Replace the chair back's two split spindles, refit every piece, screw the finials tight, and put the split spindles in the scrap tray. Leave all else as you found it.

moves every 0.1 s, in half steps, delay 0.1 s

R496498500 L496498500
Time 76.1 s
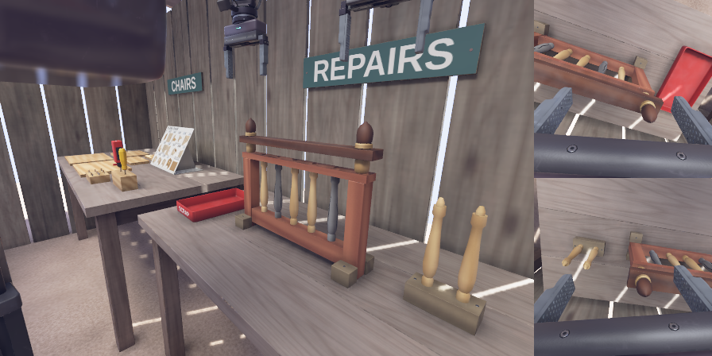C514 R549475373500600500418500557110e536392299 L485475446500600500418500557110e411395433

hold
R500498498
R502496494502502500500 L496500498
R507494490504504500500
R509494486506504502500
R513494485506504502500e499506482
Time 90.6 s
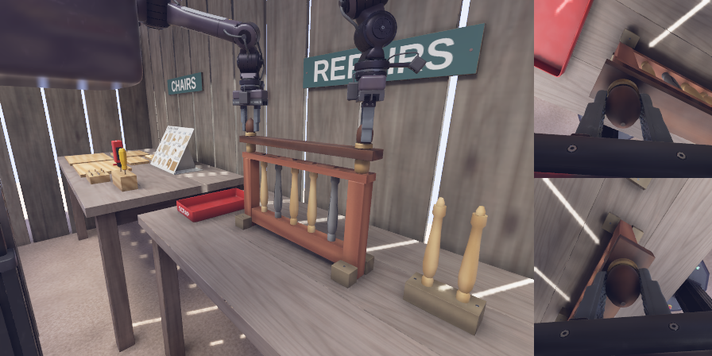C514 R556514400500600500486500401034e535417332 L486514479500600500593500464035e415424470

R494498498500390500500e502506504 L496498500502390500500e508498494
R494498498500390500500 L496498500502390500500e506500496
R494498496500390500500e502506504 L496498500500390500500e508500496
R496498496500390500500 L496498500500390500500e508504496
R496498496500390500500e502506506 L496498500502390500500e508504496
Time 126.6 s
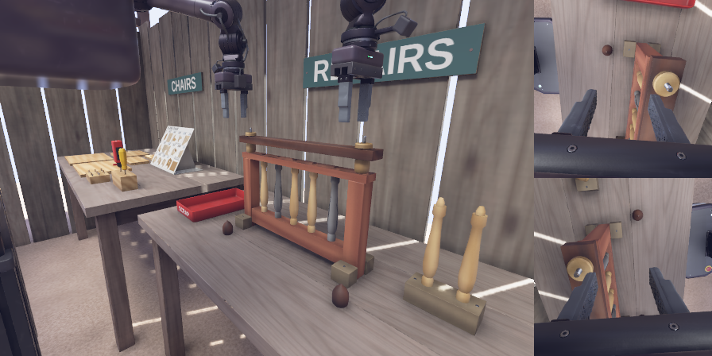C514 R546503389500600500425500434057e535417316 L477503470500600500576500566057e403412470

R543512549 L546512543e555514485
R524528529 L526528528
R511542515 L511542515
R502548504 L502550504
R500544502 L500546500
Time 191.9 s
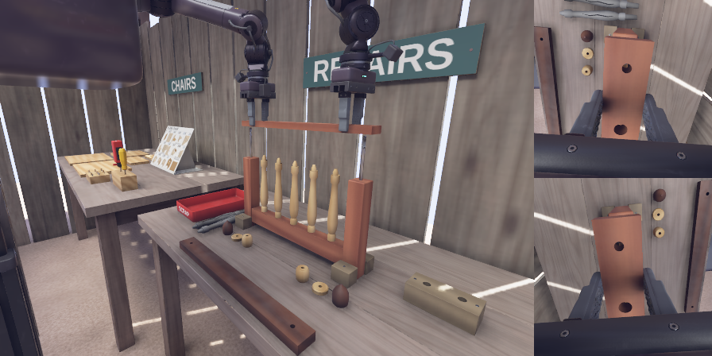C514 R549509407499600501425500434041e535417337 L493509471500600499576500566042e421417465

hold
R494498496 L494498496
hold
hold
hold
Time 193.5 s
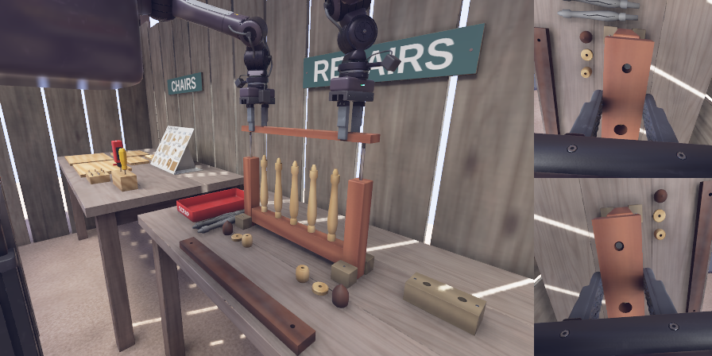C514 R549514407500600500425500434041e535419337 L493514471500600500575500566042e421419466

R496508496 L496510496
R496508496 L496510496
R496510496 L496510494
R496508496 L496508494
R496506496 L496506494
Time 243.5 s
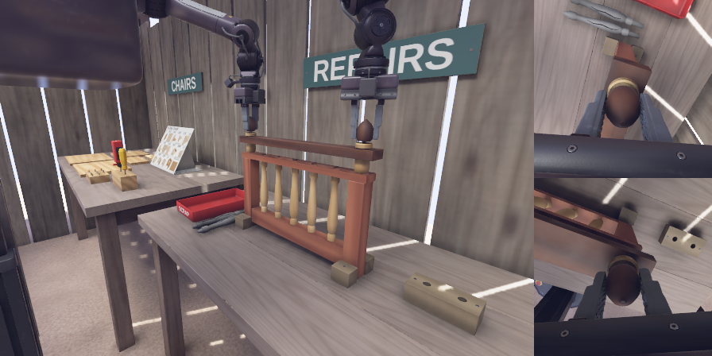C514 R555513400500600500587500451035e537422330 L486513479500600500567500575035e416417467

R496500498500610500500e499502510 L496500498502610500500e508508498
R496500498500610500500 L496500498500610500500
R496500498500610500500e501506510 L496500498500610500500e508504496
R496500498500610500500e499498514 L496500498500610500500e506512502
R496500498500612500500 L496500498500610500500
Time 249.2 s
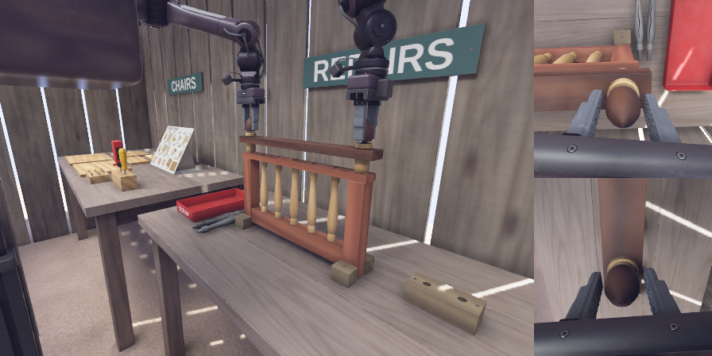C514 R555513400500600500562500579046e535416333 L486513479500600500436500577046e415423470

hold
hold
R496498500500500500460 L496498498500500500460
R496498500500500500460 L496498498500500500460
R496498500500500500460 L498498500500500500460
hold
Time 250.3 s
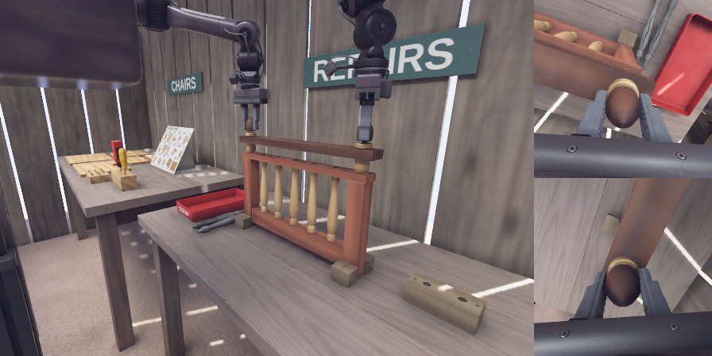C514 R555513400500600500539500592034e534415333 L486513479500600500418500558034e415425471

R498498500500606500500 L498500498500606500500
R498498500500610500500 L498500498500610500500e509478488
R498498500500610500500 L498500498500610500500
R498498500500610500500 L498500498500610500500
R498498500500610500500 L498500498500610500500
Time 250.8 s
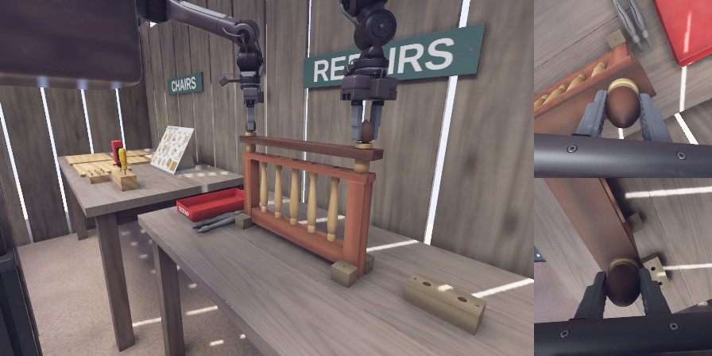C514 R555513400500600500598500522034e536421331 L486513479500600500499500600034e416419468

R498498500500610500500 L498500498500612500500
R498498500500612500500e499504510 L498500498500612500500e508502496
R498498500500612500500e497494512 L498500498500610500500e506512502
R498498500500610500500 L498500496500610500500
R498498500500610500500e499500512 L498500496500610500500e508504498
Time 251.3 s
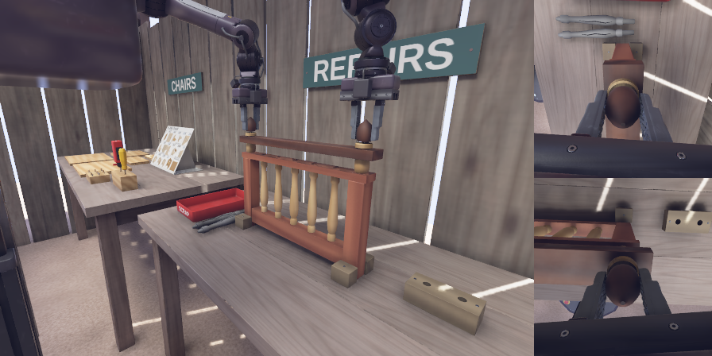C514 R555513400500600500567500426034e537423330 L486513479500600500586500550034e416417467

R498498500500610500500 L498500496500610500500
R496498500500610500500e499500512 L496500496500610500500e508506498
R498498500500610500500e497498514 L496500496500610500500e506510500
R496498500500610500500 L496500496500610500500e508508498
R498498500500610500500e499500514 L496500496500610500500e510506499
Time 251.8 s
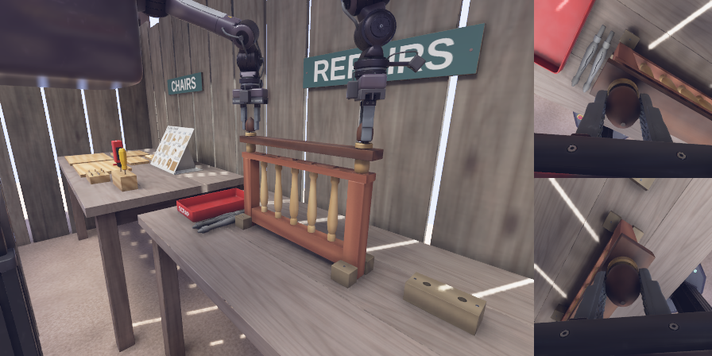C514 R555513400500600500460500408034e537424330 L486513479500600500581500442034e416416467

R498498500500610500500 L496500496500610500500e508506498
R498498500500610500500e497496514 L496500498500610500500e510502497
R498498500500610500500 L496500498500610500500e508504498
R498498500500610500500e501504512 L496500498500610500500e508508498
R498498500500610500500e499500512 L496500498500610500500e508506498
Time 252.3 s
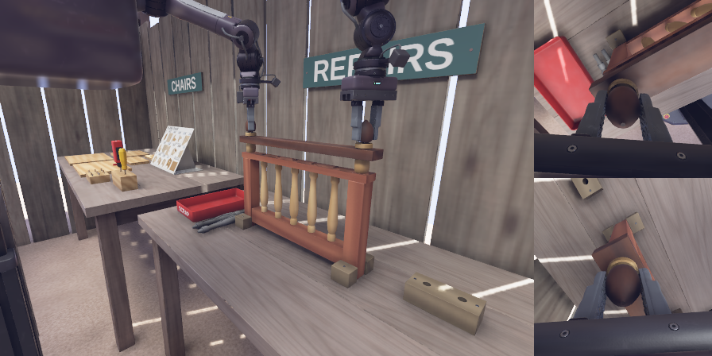C514 R555514400500600500402500478034e537424330 L486513479500600500500500400034e416416467

R498498500500610500500 L496500498500610500500e506506498
R498498500500610500500e499498510 L496500498500610500500e504510500
R498498500500610500500 L496500498500610500500
R498498500500602500512e502508508 L496500498500602500512
R498498500500564500500 L496500498500564500500
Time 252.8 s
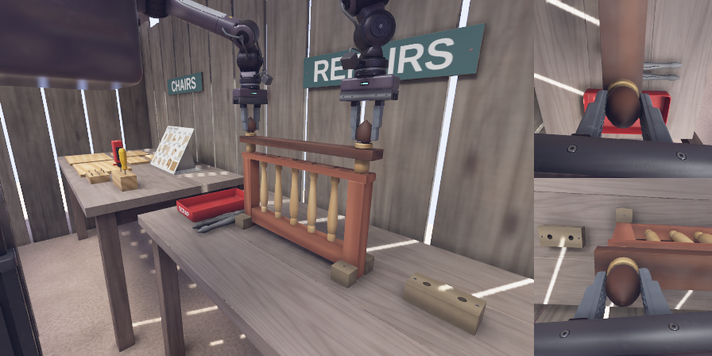C514 R555514400500600500432500573034e537424330 L486513479500600500414500450034e416416467

R498498500500522500500 L496500498500522500500
R498498500500504500500
hold
hold
hold
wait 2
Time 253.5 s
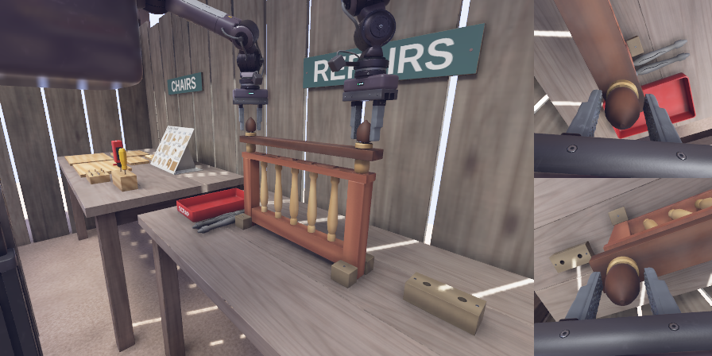C514 R555514400500600500456500590046e538425330 L486514478500600500403500476046e417414466

R498498500500454500500 L498498500500454500500
R498498500500406500500e495486512 L498498500500408500500
R496498500500390500500 L496500502500392498500
R496498500500390500500 L496500500500390500500
R496498500500390500500e493480514 L496498498500390500500
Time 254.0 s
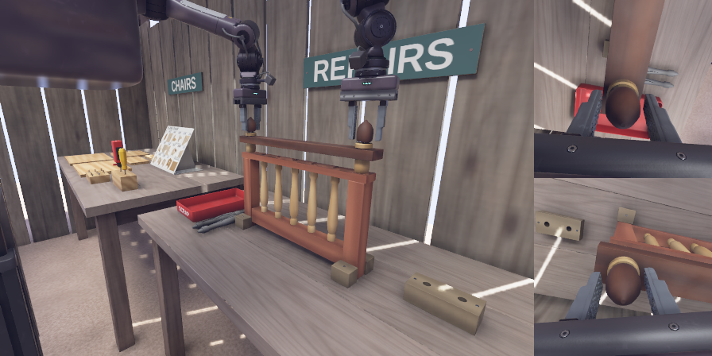C514 R555514400500600500410500544046e537423331 L486514479500600500438500422046e416418468

R496498498500390500500 L498498498502390500500
R496498498500390500500 L496500500500390500500e504514502
R498500498500392500500 L496500500500390500500e506502496
R498498500500390500500e497496510 L498498498500390500500e508502496
R498498500500390500500e502506506 L498498498500390500500e508504498
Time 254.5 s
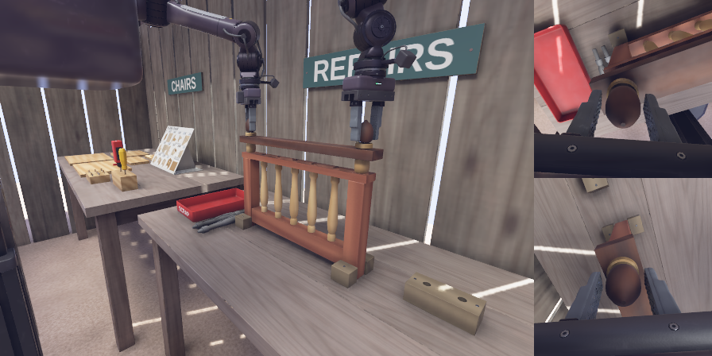C514 R555514400500600500417500444046e535417332 L486514479500600500537500407046e415422470

R498498498500390500500 L496498500500390500500e506504498
R498498498500390500500e500504508 L496498500500390500500e506502496
R496498500500390500500 L496498498500390500500
R496498498500390500500e502506506 L498498498500390500500e508504496
R496498500500390500500 L498500498500390500500e510496495
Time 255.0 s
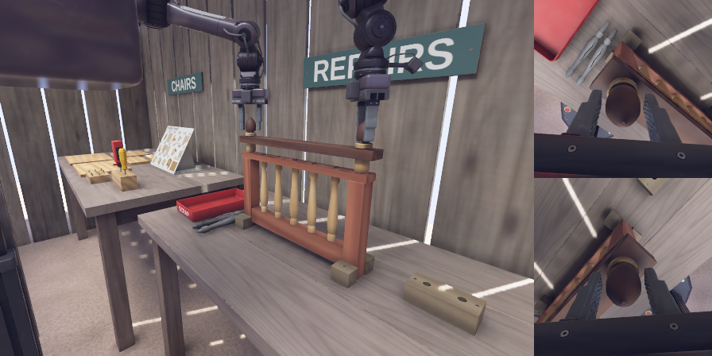C514 R555514400500600500507500400046e535417332 L486514478500600500599500486046e415423470

R498498498500392500500e502504508 L498498498502392500500e508498496
R498498498500390500500 L496500498500390500500e508500496
R498500498500390500500e502508506 L496500500500390500500
R496498500500390500500 L496498500500390500500e508508498
R498498500500390500500e502504508 L496498500500390500500e506502496
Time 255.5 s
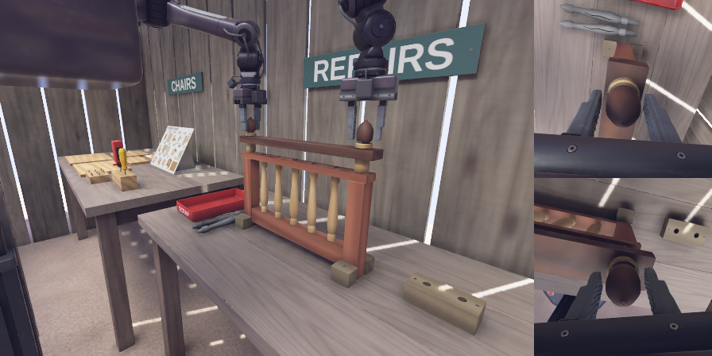C514 R555514400500600500590500456046e535418332 L486514479500600500562500578046e415423470

R498496500500390500500 L498498498500390500500e510498495
R498500498500390502500e502506506 L498500498500390500500e508506496
R496498500500390500500 L496498498500390500500e506504498
R496498498500390500500e500500508 L496498500500390500500e506502498
R496498500500390500500e502506506 L498498500500390498500e506500496
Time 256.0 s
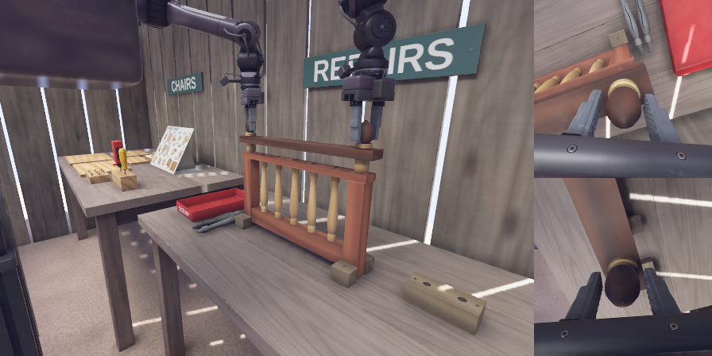C514 R555514400500600500583500556046e535417332 L486513478500600500463500593046e415423470

R498500498500398500500 L496500498500398498500
R498498498500436500500 L496498498500436500500
hold
hold
R498498498500500500460 L496500500500500500460
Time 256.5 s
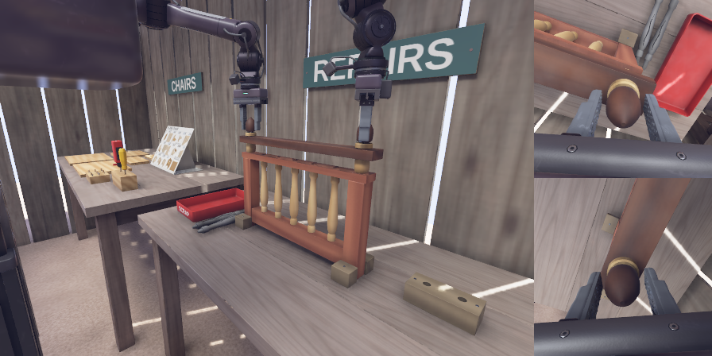C514 R555514400500600500537500593046e535417332 L486513479500600500417500556046e415424470

R498498498500500500460 L496500500500500500460
R498498500500500500460 L496498498500500500460
R496498500500500500460 L498498498
R498498500500500500490
R498498500500500500490
R498498500500500500490 L496500500
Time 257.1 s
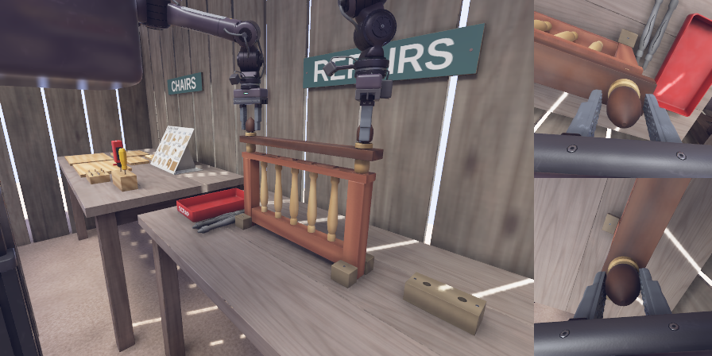C514 R555513400500600500537500593034e535417332 L487513478500600500417500556046e415424470

hold
L498500500500500500464
hold
R496498500500508500500 L498500498500508498500
R496498500500548500500 L498500498500546500500e504490494
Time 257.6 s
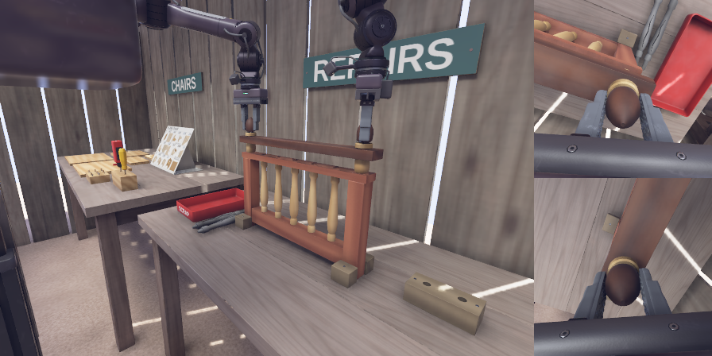C514 R555513400500600500537500593034e535417333 L486513479500600500417500556035e415424470

R496498500500588500500 L498500498500588500500
R498498500500606500500 L498500498500608500500e509478488
R498498500500610500500 L498500498500610500500
R498498500500610500500 L498500498500610500500
R498498502500610500500 L498500498500610500500
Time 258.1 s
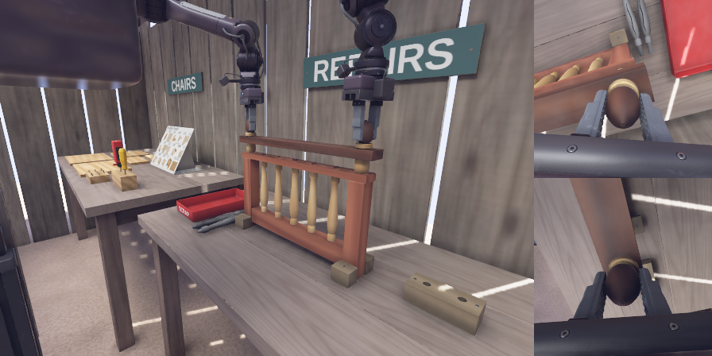C514 R555514400500600500591500542034e537421331 L486514479500600500478500598035e415419468

R498498500500610500500 L498500498500612500500e510494493
R498498500500610500500e499500510 L498500498500612500500e508502496
R498498500500610500500 L498500498500610500500e508506498
R498498500500610500500e499500512 L498500498500610500500
R498498500500610500500e497498512 L498500496500610500500e508502496
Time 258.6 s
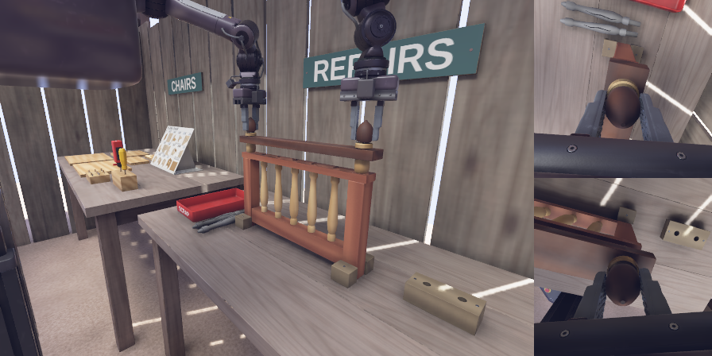C514 R555514400500600500582500442034e537424330 L486514479500600500574500567035e416417467

R498498500500610500500 L498500496500610500500e508506498
R498498500500610500500e499500512 L498500496500610500500e508506498
R498498500500610500500 L496500496500610500500e506508500
R498498500500610500500e499500512 L496500496500610500500e508506498
R498498500500610500500e499498512 L496500496500610500500e508504498
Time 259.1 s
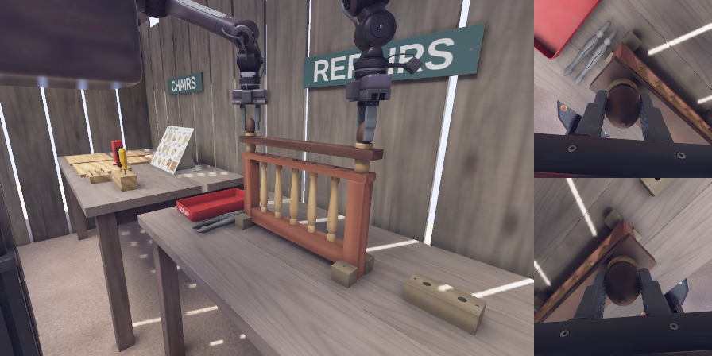C514 R555514400500600500491500400034e537424330 L486514479500600500595500469035e416417467

R498498500500610500500e499502512 L496500496500610500500e508506498
R498498500500612500500e499500512 L496500496500610500500e508506498
R498498500500612500500 L496500498500610500500e508506498
R498498500500610500500e499502512 L496500498500610500500e508506498
R498498500500610500500e499498514 L496500498500610500500e510502495
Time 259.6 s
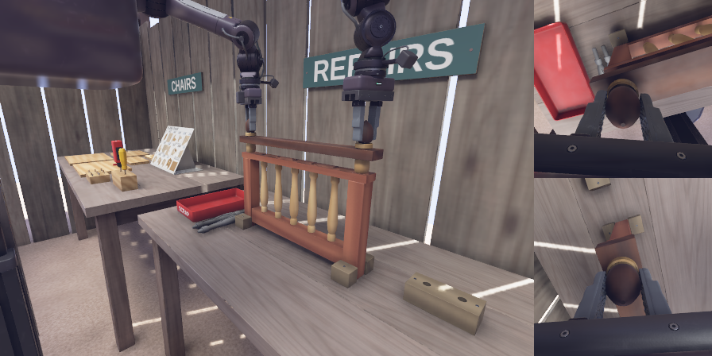C514 R555514400500600500409500459034e538424330 L486514479500600500521500402035e416417467

R498498500500610500500 L496500498500610500500e510504497
R498498500500610500500e499500512 L496500498500610500500e506508500
R498498500500610500500 L496500498500610500500e506504498
R498498500500610500500e499502512 L496500498500610500500
R498498500500602500512e499500512 L496500498500602500511
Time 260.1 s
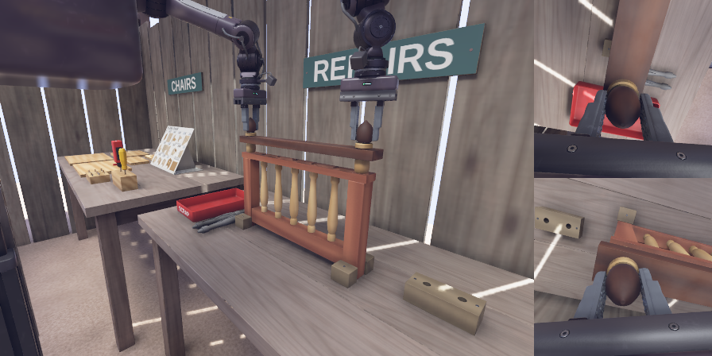C514 R555514400500600500419500558034e537424330 L486514479500600500426500433035e416417467

R498498500500564500500 L496500498500564500500
hold
L496500500500504500500
L498498502
hold
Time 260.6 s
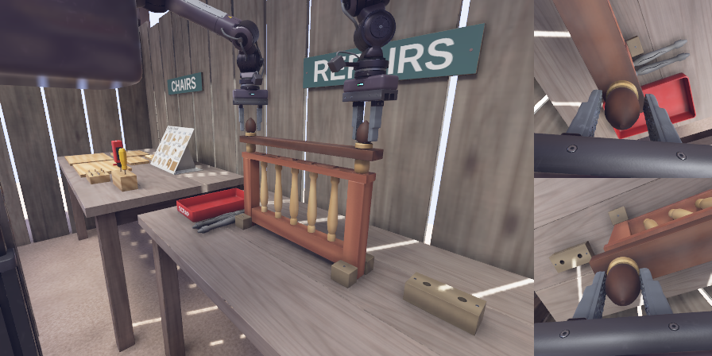C514 R555514400500600500456500590043e538424330 L486514478500600500403500476046e417414465

R496500498
hold
hold
hold
R496498498500454500500 L496498500500454498500
R496498500500408500500e493482514 L496498500500406498500
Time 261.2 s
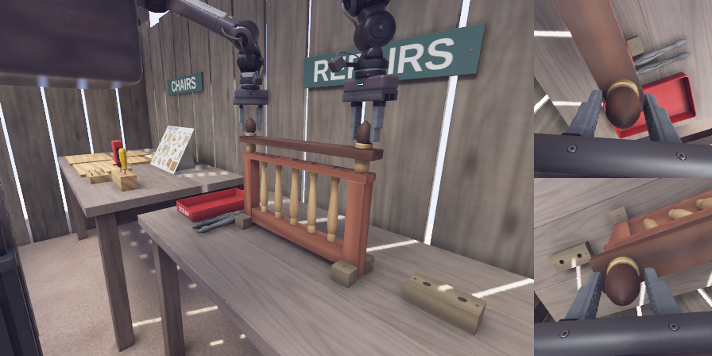C514 R555514400500600500452500587046e538424330 L486514479500600500404500472046e417413465

R496498500500392500500 L496500500500390500500
R496496500500390500500 L496500500500390500500
R496498500500390500500e493482516 L496500498500390500500
R498500498500390500500 L498500498500390500500
R498498498500390500500e497494512 L498498500500390500500e506520504
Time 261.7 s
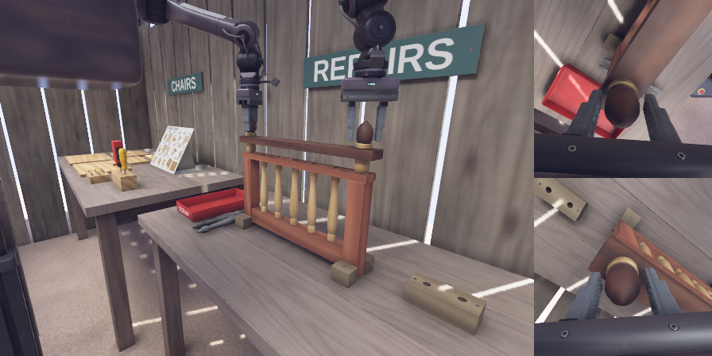C514 R555514400500600500400500504046e536420332 L486514478500600500475500403046e415421469

R498498498500390500500 L496498500500390500500e504508500
R498498500500390500500e500502508 L496498498500390500500e508506498
R496498500500390500500 L498498498500390500500e508504496
R498498498500390500500e500502508 L498498498500390500500e508500496
R498496500500390500500 L496498498500390500500e508500496
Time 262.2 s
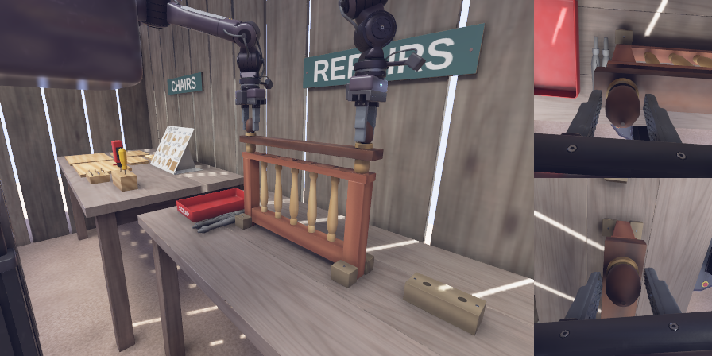C514 R555514400500600500447500415046e535418332 L486514479500600500572500430046e415423470

R496498498500390500500e502504506 L496498498500390500500e508504496
R496498498502390500500 L496500500500390500500e508508498
R498500498502390500500e502506506 L498500500500390500500e508502496
R498498500500390500500 L498498498500390500500e508502496
R498498500500390500500e501506510 L498498498500390500500e508502496
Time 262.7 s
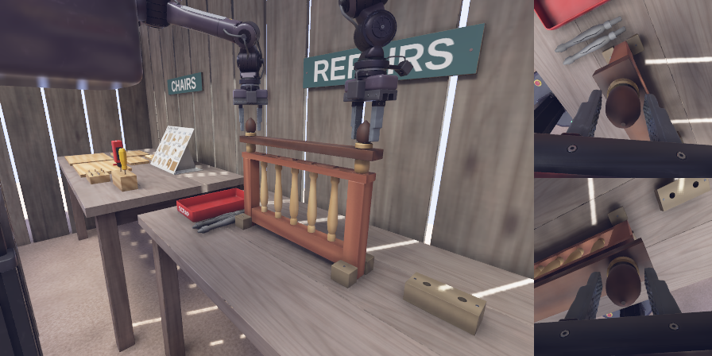C514 R555514400500600500547500412046e535418332 L486514479500600500596500527046e415423470

R496498500500390498500 L496500500500390500500e506506498
R496500498500390500500e502506506 L496498500500392500500e508504498
R496498498500390500500 L496498498500392500500e508500496
R498498498500390500500e502506506 L496498498500390500500e508502496
R498498500500390500500 L496500498500390500500e508502496
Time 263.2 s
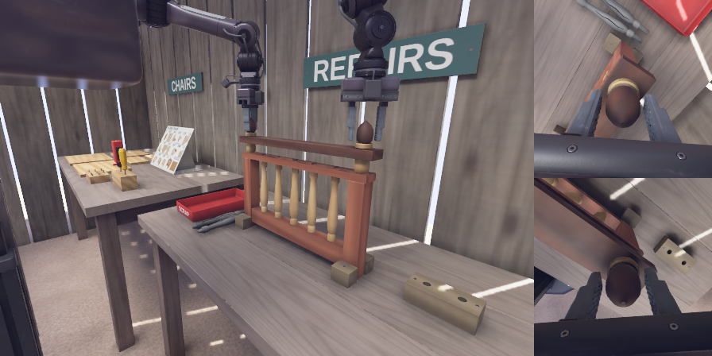C514 R555514400500600500600500497046e535417332 L486514478500600500525500597046e415423470

R498498498500390500500e502506508 L498500500500390500500e508506498
R498496500500390500500 L498498500500390500500e508502496
R498500498500392500500 L496498500500390500500
R496498500500398500500 L496498498500398500500e504516502
R496498500500436500500 L496500498500436500500
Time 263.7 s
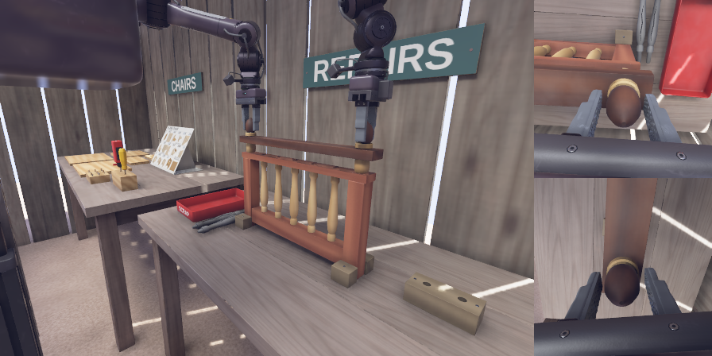C514 R555514400500600500554500584046e535417333 L486514479500600500429500571046e415424470

R498498500500478500500 L496500500500478500500
R498498498
R498498498500500500460 L498498498500500500460
R496498498500500500460 L498498498500500500460
R496498500500500500460 L498498498500500498460
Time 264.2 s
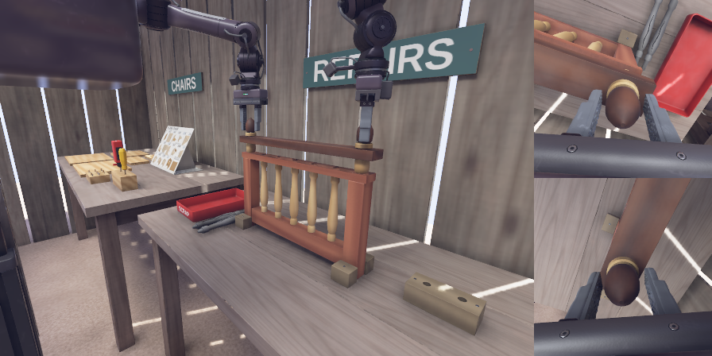C514 R555514400500600500537500593046e534415333 L486514479500600500417500556046e415425470

hold
L498498498500500500465
R498498500502500500464
R498498500502508500500 L498498498500508500500
R498498500500548500500 L498498498500548500500
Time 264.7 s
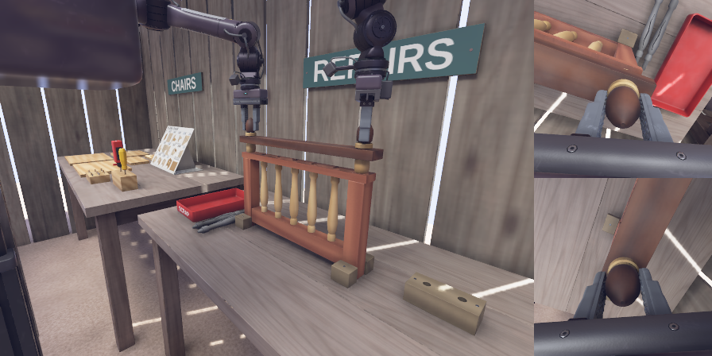C514 R555514400500600500537500593035e534415333 L486514479500600500417500556035e415425471

R498498500500588500500 L498498498500588500500
R498498500500606498500 L498498498500606500500e511478489
R498498500500610498500 L498498498500610500500
R498498500500612500500 L498498498500610500500e513476485
R498498500500612500500 L498498498500610500500
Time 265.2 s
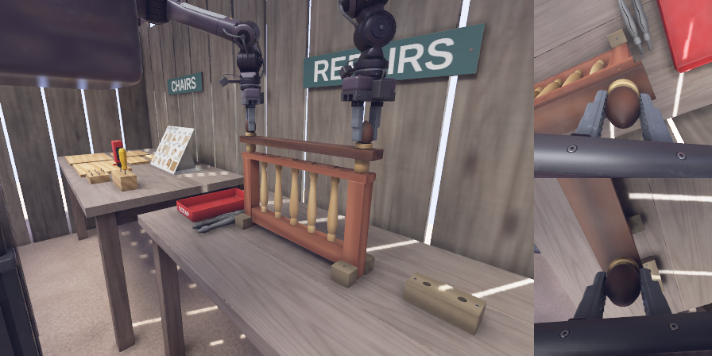C514 R555514400500600500595500532035e536420332 L486514479500600500489500599035e415420469

R498498500500610498500 L498498498500610500500e511490491
R498498500500610498500 L498498498500610500500
R498498500500610498500e502504508 L498498498500610500500e508502496
R498498500500610498500 L498498498500610500500e506512502
R498498500500610500500e499500510 L498498498500610500500
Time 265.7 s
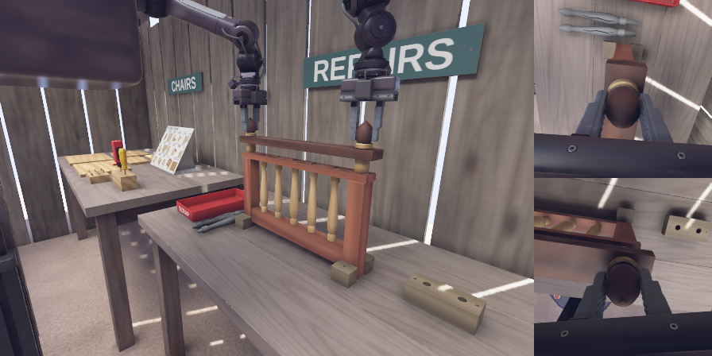C514 R555514400500600500575500434035e537424330 L486514479500600500580500559035e416417467

R498498500500610500500e497496512 L498498498500610500500e508502496
R498498500500610498500 L498498496500610500500e506508500
R498498500500610500500e499502510 L496498496500610500500e508506498
R498498500500610500500 L496498496500610500500e508506498
R498498500500610500500e499500512 L496498496500610500500e508506498
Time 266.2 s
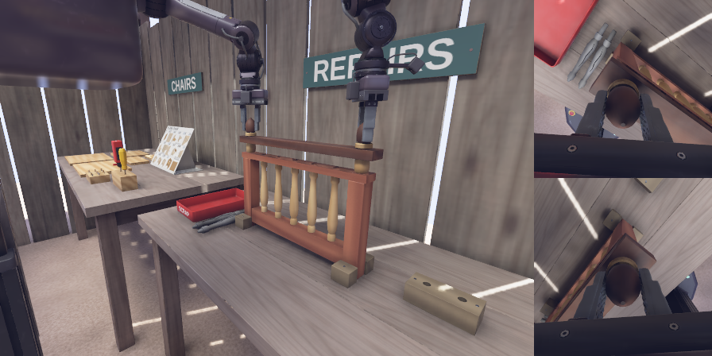C514 R555514400500600500480500402035e537424330 L486514479500600500592500460035e416417467

R498498500500610500500e499498514 L496498498500610500500e510502497
R498498500498610500500e499502514 L496498498500610500500e510504497
R498498500500610500500e499500514 L496498498500610500500e508508498
R498498500500610500500 L496498498500610500500e508506498
R498498500500610500500e499502512 L496498498500610500500e508506498
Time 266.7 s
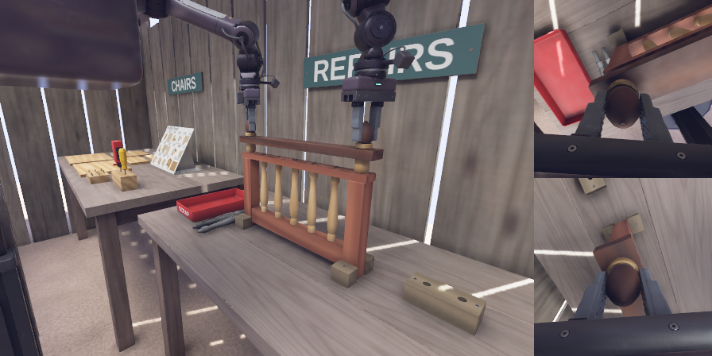C514 R555514400500600500405500468035e537424330 L486514479500600500511500401035e416417467

R498498500500612500500e499500512 L496498498500610500500
R498498500500612500500e499504512 L496498498500610500500e508502496
R498498500500610500500e499500512 L496498498502610500500e506512502
R498498500500610500500 L496498498500610500500
R498498500500602500511 L496498498500602500512
